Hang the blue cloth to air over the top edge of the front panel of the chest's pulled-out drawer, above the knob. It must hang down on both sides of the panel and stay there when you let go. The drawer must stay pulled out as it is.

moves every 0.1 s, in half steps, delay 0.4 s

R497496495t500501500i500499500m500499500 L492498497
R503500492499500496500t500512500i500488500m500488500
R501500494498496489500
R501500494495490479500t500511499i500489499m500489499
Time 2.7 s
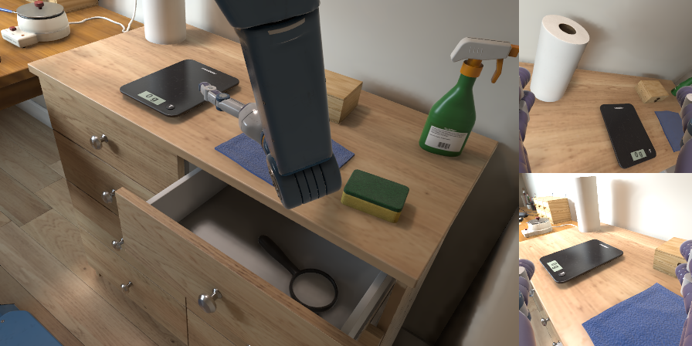C540 R508587406474505596597502526126t500425646i512574647m488574647e492509328 L405547497589529536546458422126t500575646i512426647m488426647e304468447

R505500495495484469500t500507499i500490499m500490499
R507502495495476459500t500506500i500489500m500489500
R507504497493470448500t500506500i500488500m500488500
R507506497492466442500t500506500i500488500m500488500
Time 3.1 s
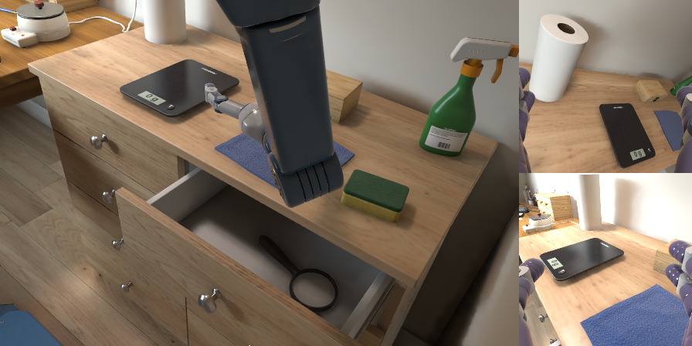C540 R508588405472508596596497528110t500436646i512563647m488563647e492510328 L405547498588529537546458422126t500575646i512426647m488426647e303468447

R507504497494462442500t500507500i500488500m500488500
R507504497494460442500t500508500i500488500m500488500
R507504497494458442500t500509500i500488500m500488500
R505504497493456444500t500509500i500489500m500489500
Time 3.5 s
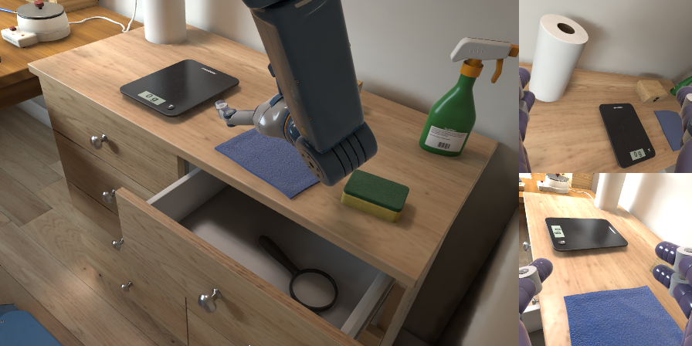C540 R509590405459523588582467547090t500443646i512550647m488550647e491508329 L405547498588529537546458422126t500575646i512426647m488426647e303468447

R504506499493454444500t500509500i500495500m500495500
R504506499493454448500t500509500i500495500m500495500
R502506498492452450500t500511500
R502506498492448452500t500503500i500496500m500496500
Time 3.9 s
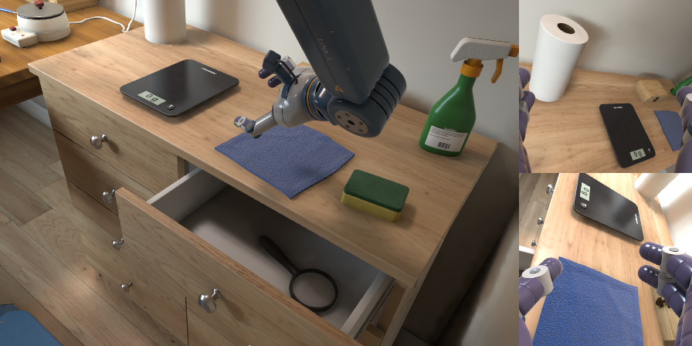C540 R511592405449547571542441569067t500453646i512536647m488536647e490504333 L405547498588529537546458422126t500575646i512426647m488426647e303468447

R502506498492448454500t500513498i500488498m500488498
R500506498491446456500t500504499i500497499m500497499
R500506498491444458500t500514497i500492498m500492498
R500506498489442460500t500499501i500506501m500506501
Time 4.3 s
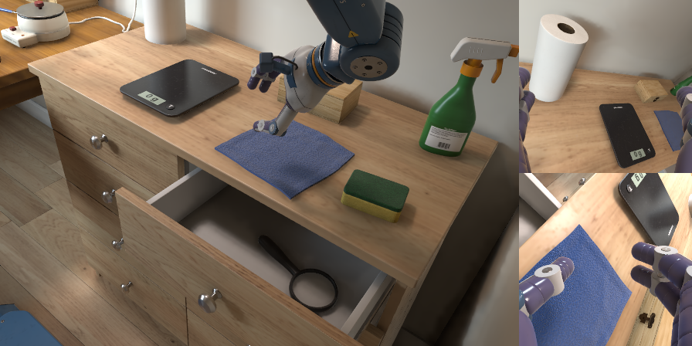C540 R512595406450574546481439577049t500464646i512530647m488530647e486498343 L405547498588529537546458422126t500575646i512426647m488426647e303468447

R501508496488440461500
R500508498488438465500
R500508498485438467500
R500508498485438471500
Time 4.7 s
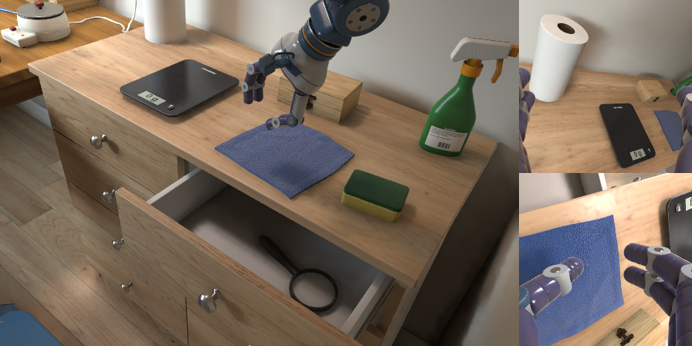C540 R513597406460588524439455565033t500474644i512523645m488523645e483495349 L405547498588529537546458422126t500575646i512426647m488426647e303468447

R500506498484438473500
R501508496484436475500
R499508496483436479500
R498510498483434481500
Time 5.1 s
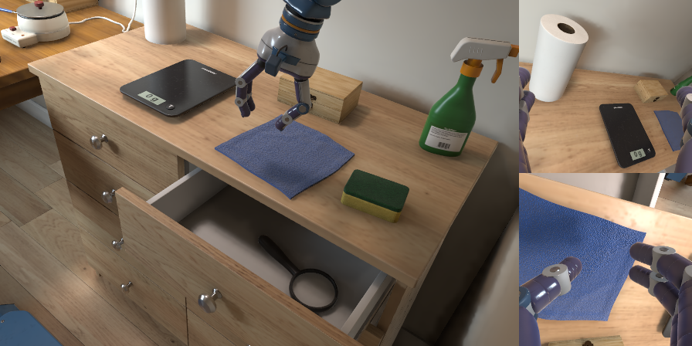C540 R514600406479598500407480529043t500469646i512530647m488530647e477492359 L405547498588529537546458422126t500575646i512426647m488426647e303468447

R498510498481432481500
R499510496480434484500
R501510496480434486500
R501510496478434488500
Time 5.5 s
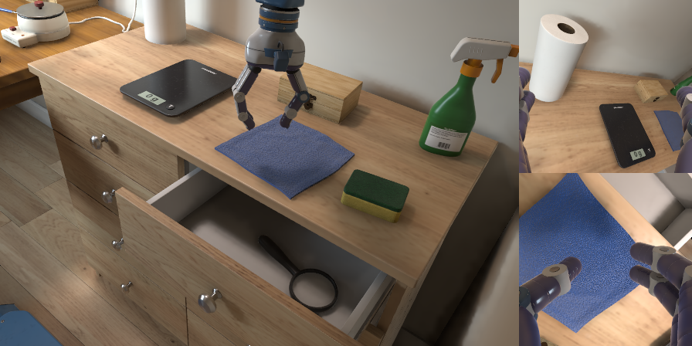C540 R516603407504598481403499475044t500469646i512530647m488530647e469491369 L405547498588529537546458422126t500575646i512426647m488426647e303468447

R501510496477436490500
R499510496479442494500
R499508496483452495500
R499504494489466496500
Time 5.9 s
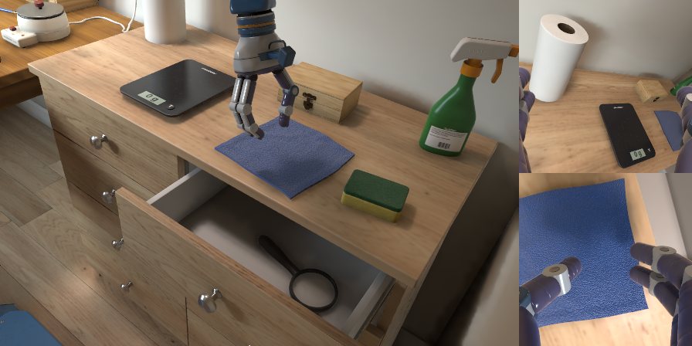C540 R516605407523594474424501435044t500469646i512530647m488530647e464491373 L405547498588529537546458422126t500575646i512426647m488426647e303468447

R499502494492476499500
R499500496496488499500
R499498496
hold
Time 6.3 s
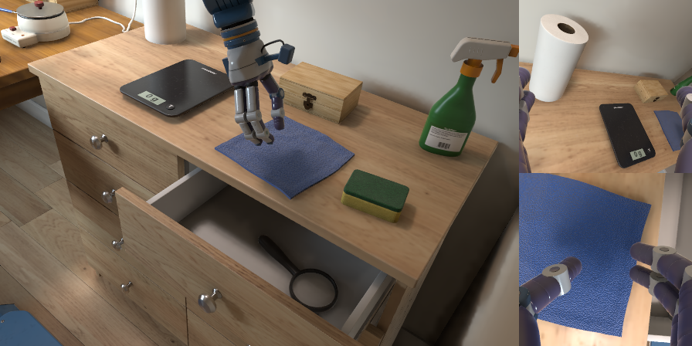C540 R517608407539588473458491410044t500469646i512530647m488530647e460492378 L405547498588529537546458422126t500575646i512426647m488426647e303468447

hold
hold
hold
R497496493
R497494491
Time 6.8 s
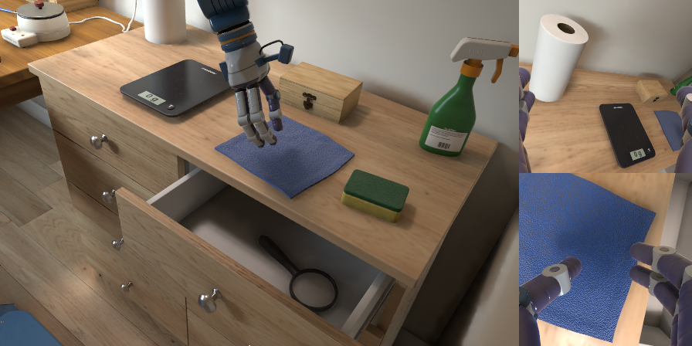C540 R517608407540588474463489408044t500469646i512530647m488530647e460492378 L405547498588529537546458422126t500575646i512426647m488426647e303468447

hold
hold
hold
R499508496
R499522496
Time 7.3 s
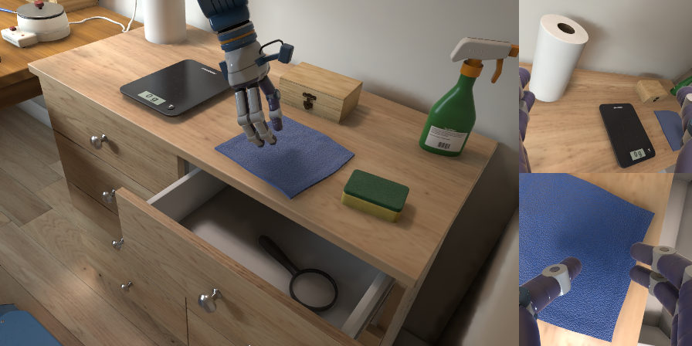C540 R517608407540588474463489408044t500469646i512530647m488530647e460492378 L405547498588529537546458422126t500575646i512426647m488426647e303468447

R501538494
R501552492
R499552494500498498500
R499546494
R497530493
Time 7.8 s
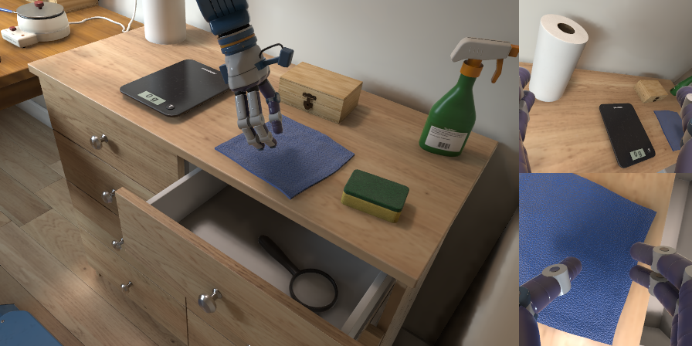C540 R517610407540588474463489408044t500469646i512530647m488530647e460494378 L405547498588529537546458422126t500575646i512426647m488426647e303468447

hold
R498512489t500497501
R497508491t500497501
Rt500497501
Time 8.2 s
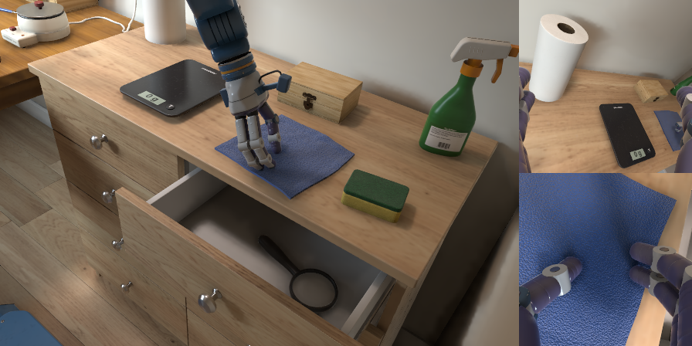C540 R518620407541588474464490407042t500471645i512530647m488530647e462503380 L405547498588529537546458422126t500575646i512426647m488426647e303468447

R497506491t500496501
hold
Rt500496501m500500501
Rt500496502
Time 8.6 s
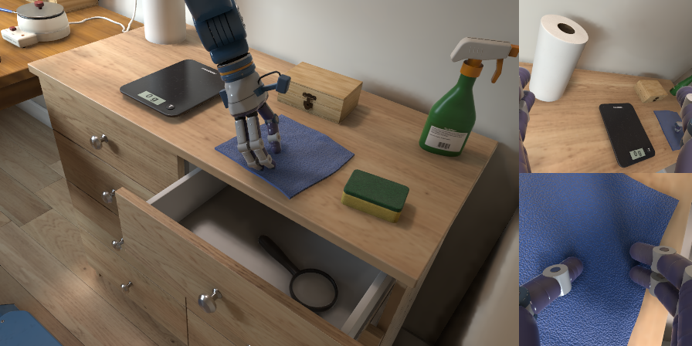C540 R518620407541588475464490407042t500471645i512530647m488530646e462503380 L405547498588529537546458422126t500575646i512426647m488426647e303468447

hold
Rt500497502i500499500m500499501
R499506492t500504500i500495500m500495500
R499504492t500505500
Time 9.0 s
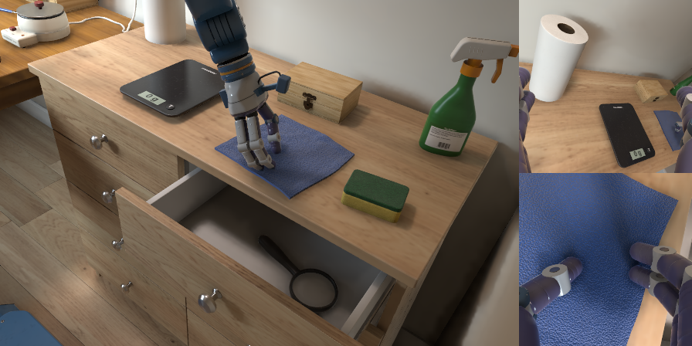C540 R518620406541588475464490407043t500470645i512530647m488529646e462503380 L405547498588529537546458422126t500575646i512426647m488426647e303468447

Rt500506500i500495500m500494500
Rt500506500i500495500m500494500
Rt500505500i500495500
R497502493t500506500i500495500m500494500
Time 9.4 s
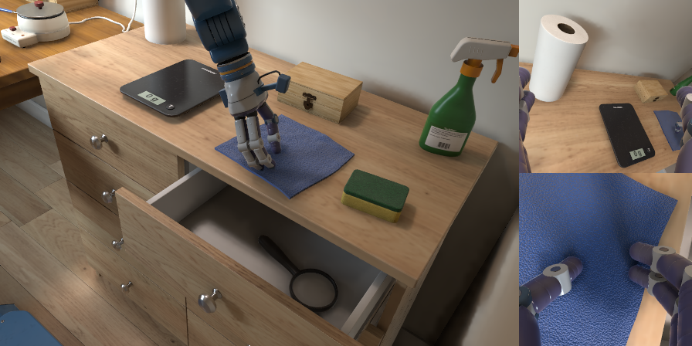C540 R518620407541588475464490407042t500470646i512529647m488529647e462503380 L404547498588528537546458422126t500575646i512426647m488426647e303468447

R499502494t500505500i500495500m500494500
Rt500505500i500495500m500494500
Rt500505500i500495500m500494500
Rt500505500i500495500m500498499
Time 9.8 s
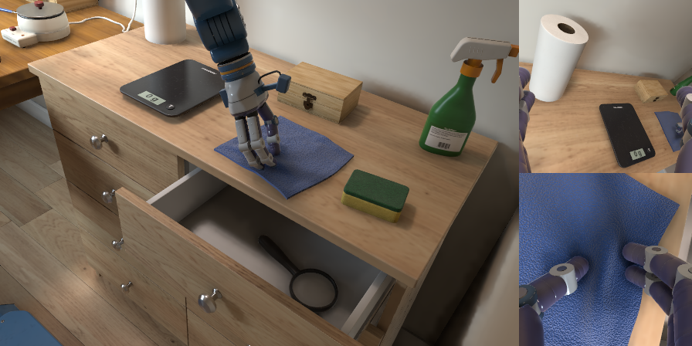C540 R518620406541588474464490407030t500477646i512522647m488525647e462503380 L405547498588529537546458422126t500575646i512426647m488426647e303468447

Rt500505500i500495500
R499504496t500505500i500495500
Rt500505500i500495500m500499500
Rt500505500i500495500m500500501
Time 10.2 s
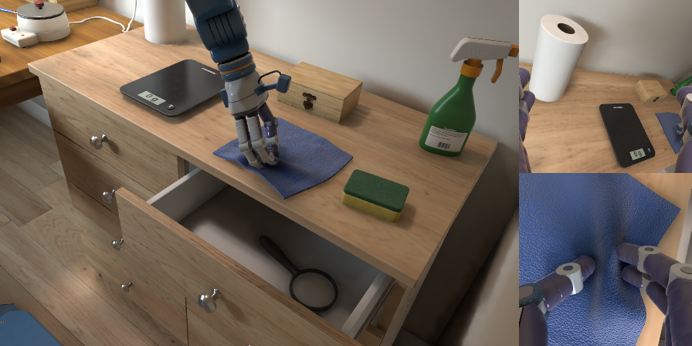C540 R518620406540588474464489407021t500482646i512517647m488523647e462503380 L405547498588529537546458422126t500575646i512426647m488426647e303468447

Rt500505500i500495500
Rt500505500i500494500
Rt500506500i500494500
Rt500506499i500493499
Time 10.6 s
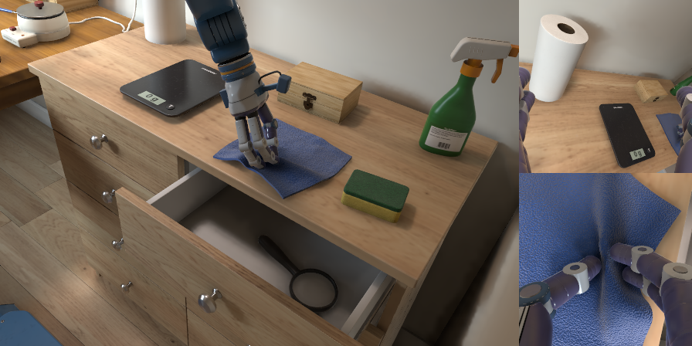C540 R518620406540588474464489407013t500488646i512512647m488523646e462503380 L405547498588529537546458422126t500575646i512426647m488426647e303468447

Ri500492499
Rt500510495i500490496m500493498
Rt500521488i500482491m500484495
Rt500530480i500474485m500476491
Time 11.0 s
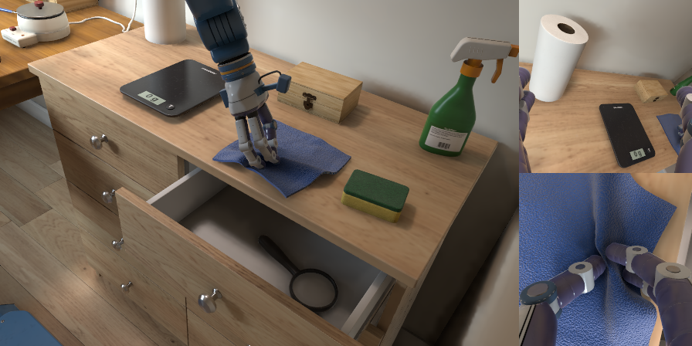C540 R518620406541588474464489407007t500492647i512509648m488524647e462503380 L405547498588529537546458422126t500575646i512426647m488426647e303468447

Rt500531479i500472484m500479492
Rt500529480
hold
hold
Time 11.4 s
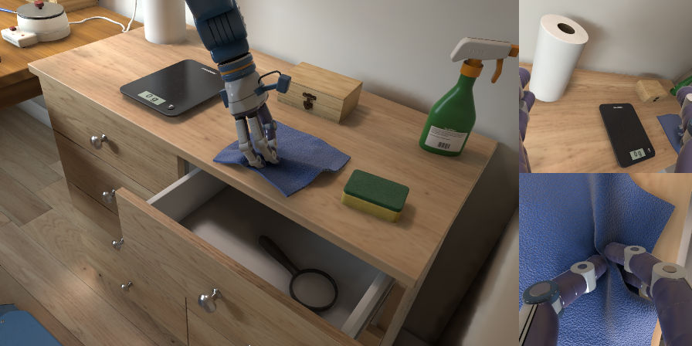C540 R518620406540588474464489407003t500494646i512508648m488519645e462503380 L405547498588529537546458422126t500575646i512426647m488426647e303468447

R498492489
R497480481502502498500
R496464467506504499500
R492452452510504500500
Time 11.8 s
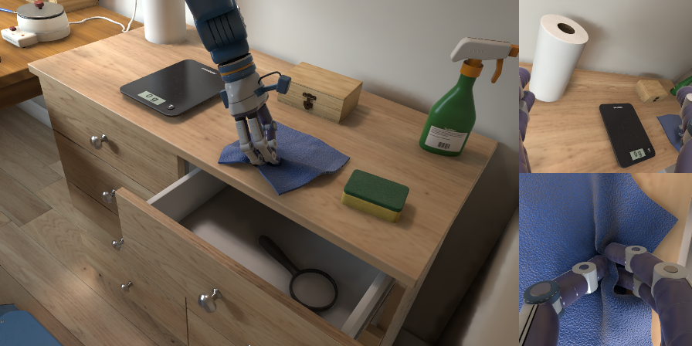C540 R518621406541588474464489407000t500495645i512508648m488512643e462503380 L405547498588529537546458422126t500575646i512426647m488426647e303468447

R489450431513506498500
R486454414515508496500
R485466408516510499500
R484474406514510498500
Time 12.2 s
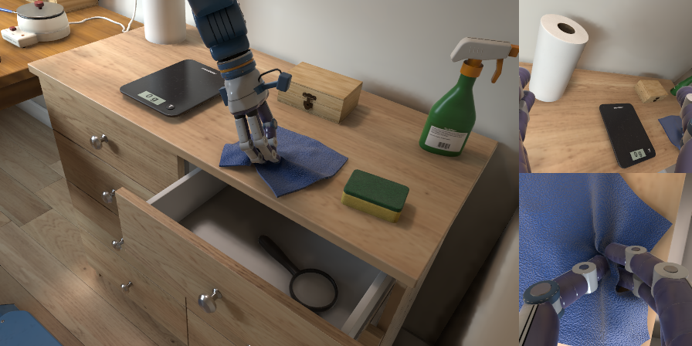C540 R518617403540588476463491408000t500495645i512508648m488512643e462497377 L405547498588529537546458422126t500575646i512426647m488426647e303468447

R480480405514510498500i500473485
R475484408514510498500
R470490416511508498500
R465496421509506497500
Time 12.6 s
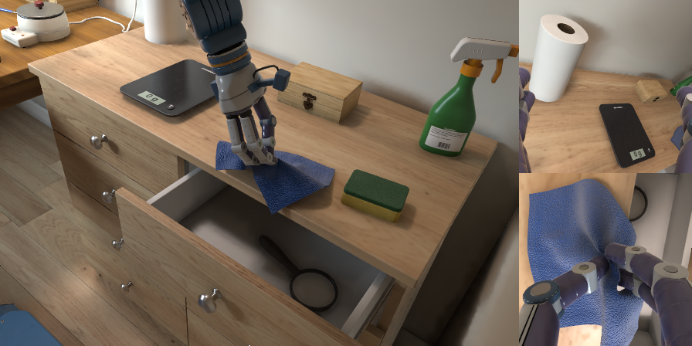C540 R515608388539591484458503409000t500495645i512508648m488512643e468481363 L405547498588529537546458422126t500575646i512426647m488426647e303468447

R460504424509504497500
R458510424507506497500
R461520430506506499500
R467530442506504499500
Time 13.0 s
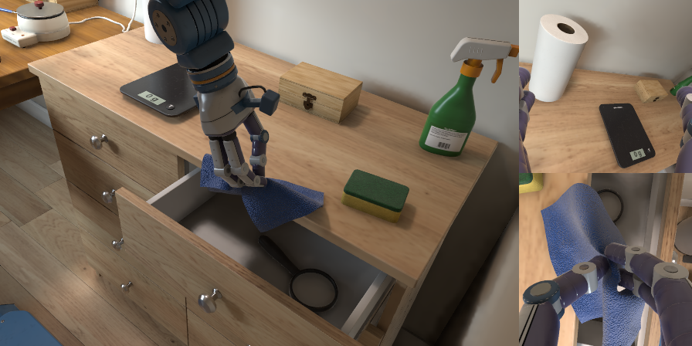C540 R510604371540592493453514413000t500495645i512508648m488512643e479476339 L405547498588529537546458422126t500575646i512426647m488426647e303468447

R477542456505502497500
R487550469
R488550476500500498500
R487544480502500500500
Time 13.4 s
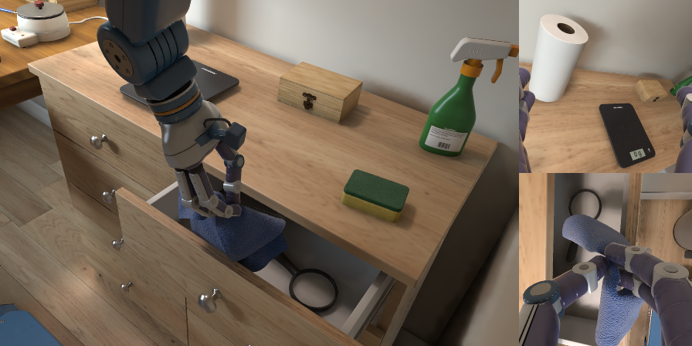C540 R501607357541591498450521416000t500495645i512508648m488512643e487485312 L405547498588529537546458422126t500575646i512426647m488426647e303468447

R488542478
R488538476
R490528478
R493518485
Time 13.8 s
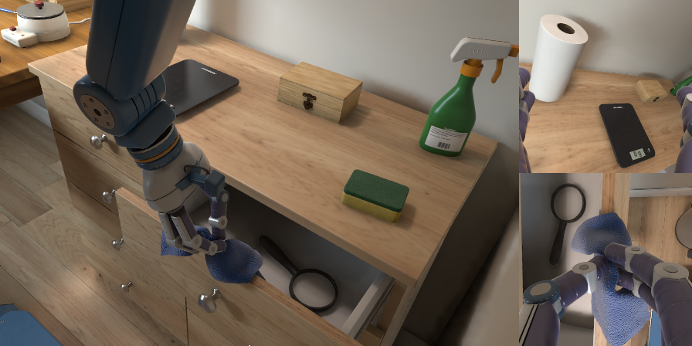C540 R497618352543590500450524417000t500495645i512508648m488512643e490494314 L405547498588529537546458422126t500575646i512426647m488426647e303468447

R496510489
hold
R499496492t500529481
hold
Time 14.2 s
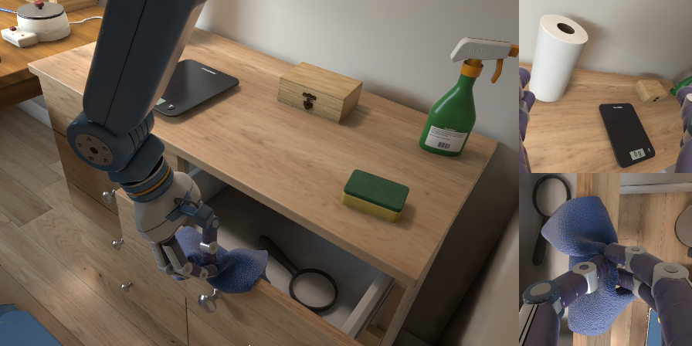C540 R495626349542591501450524417000t500495645i512508648m488512643e491499322 L405547498588529537546458422126t500575646i512426647m488426647e303468447

hold
hold
hold
hold
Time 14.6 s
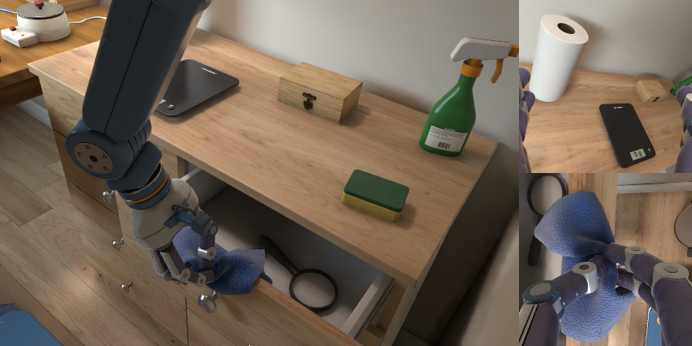C540 R494628348542591501450524417000t500495645i512508648m488512643e491500324 L405547498588529537546458422126t500575646i512426647m488426647e303468447

R499498492
hold
hold
hold
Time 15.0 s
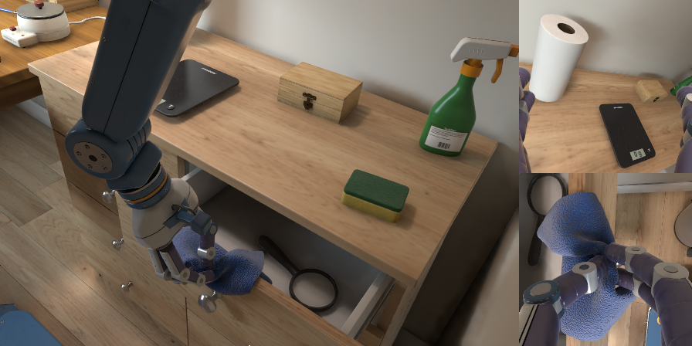C540 R494628348542591501450524417000t500495645i512508648m488512643e491500324 L405547498588529537546458422126t500575646i512426647m488426647e303468447

hold
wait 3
R496498487
R493498483
R493498481
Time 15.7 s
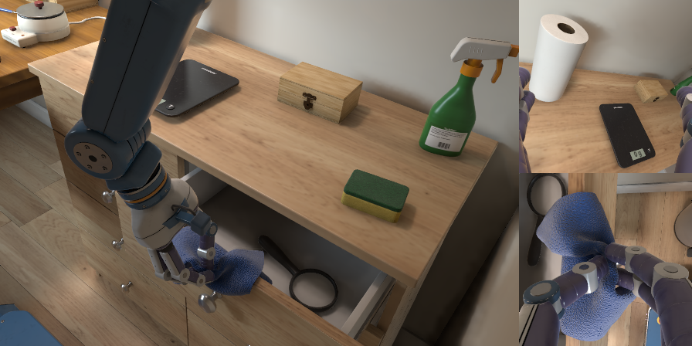C540 R494628348542591501450524417000t500495645i512508648m488512643e491500324 L405547498588529537546458422126t500575646i512426647m488426647e303468447

R493498481
R496498485
hold
hold
hold
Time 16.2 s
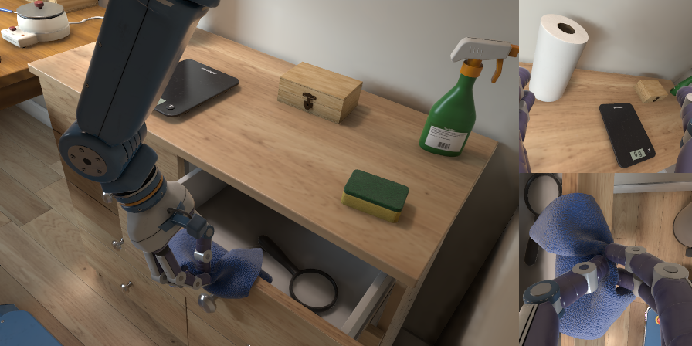C540 R493628346542591501450524417000t500495645i512508648m488512643e491502320 L405547498588529537546458422126t500575646i512426647m488426647e303468447

hold
hold
hold
R496494487m500487495
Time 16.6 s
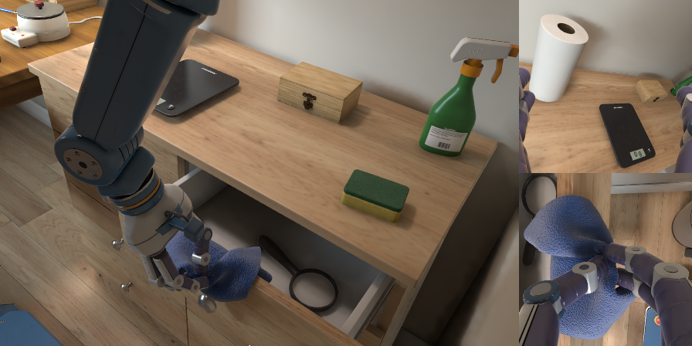C540 R493628346542591501450524417000t500495645i512508648m488512643e491502320 L405547498588529537546458422126t500575646i512426647m488426647e303468447

R493492483t500516490i500486492m500496499
R495490483498500500500t500485500i500514499m500517503
R497484483496500499500t500461501i500531500m500532503
R496474485494500499500t500459501i500539499m500535502
R495464483490500500500t500466499i500531499m500524500
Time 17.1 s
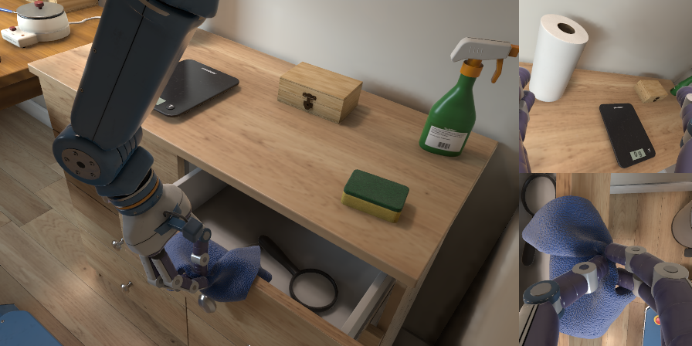C540 R492628345542591501450524417000t500495645i512508648m488512643e492502319 L405547498588529537546458422126t500575646i512426647m488426647e303468447

R491452480486500502500t500484499m500510500
R491442480482500501500t500494500
R491438482480502501500t500499500i500502500
R493444485478502500500
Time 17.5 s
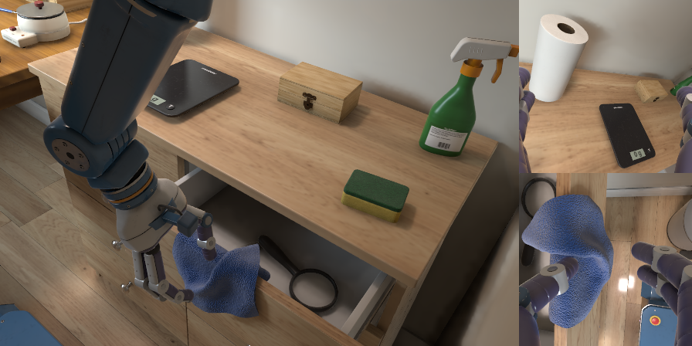C540 R491624344543590498450522416062t500461646i512537648m488542647e491501313 L405547498588529537546458422126t500575646i512426647m488426647e303468447

R492456486480500501500
R494466489484500499500
R496476489488500500500
R498484489492500501500
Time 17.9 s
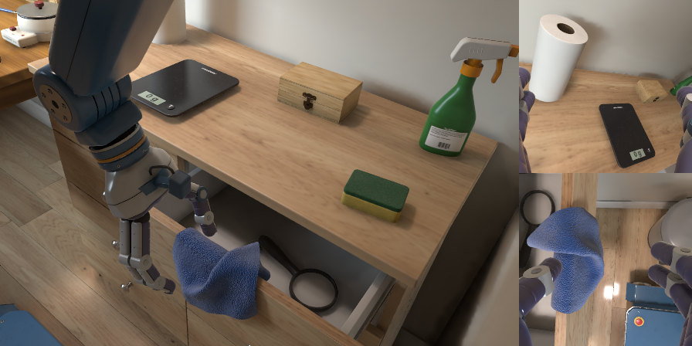C540 R489612342542590485449510415080t500451646i512548646m488548647e489494309 L405547498588529537546458422126t500575646i512426647m488426647e303468447

hold
hold
hold
hold
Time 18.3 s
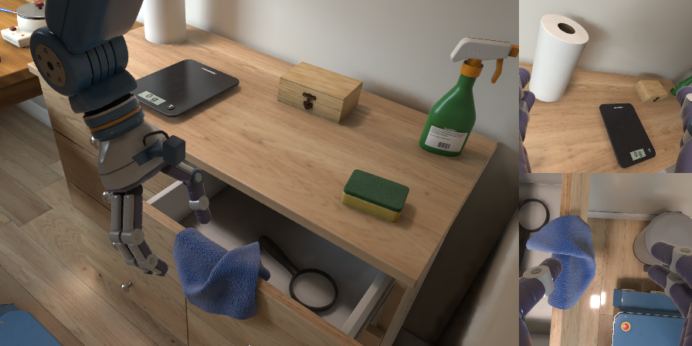C540 R487606342542588476449500414079t500451645i512548646m488547647e486484322 L405547498588529537546458422126t500575646i512426647m488426647e303468447

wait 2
R502500488
hold
R500498490
hold
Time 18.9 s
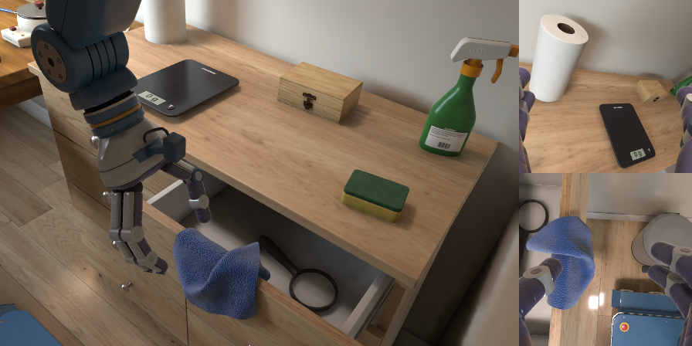C540 R487606342542587475449500414079t500451645i512548646m488547647e485483324 L405547498588529537546458422126t500575646i512426647m488426647e303468447

hold
hold
hold
hold
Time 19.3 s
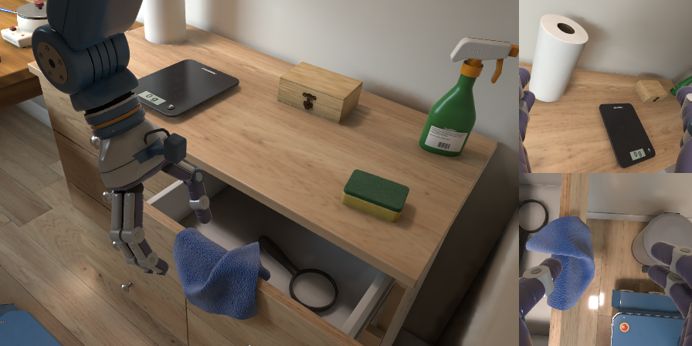C540 R487606342542587475449500414079t500451645i512548646m488547647e485483324 L405547498588529537546458422126t500575646i512426647m488426647e303468447

hold
hold
hold
hold
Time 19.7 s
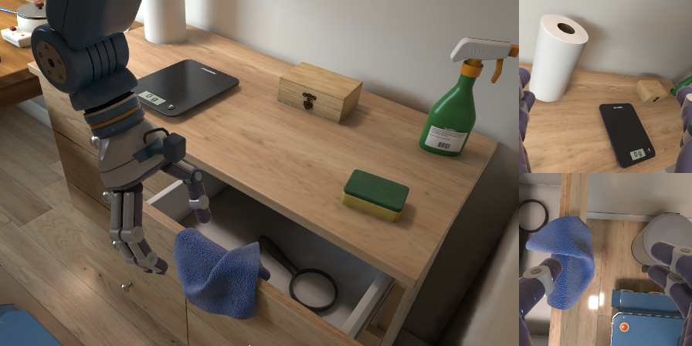C540 R487606342542587475449500414079t500451645i512548646m488547647e485483324 L405547498588529537546458422126t500575646i512426647m488426647e303468447

hold
hold
hold
hold
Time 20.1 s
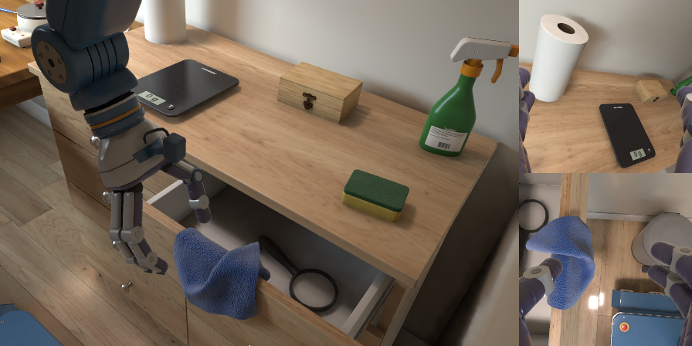C540 R487606342542587475449500414079t500451645i512548646m488547647e485483324 L405547498588529537546458422126t500575646i512426647m488426647e303468447

done
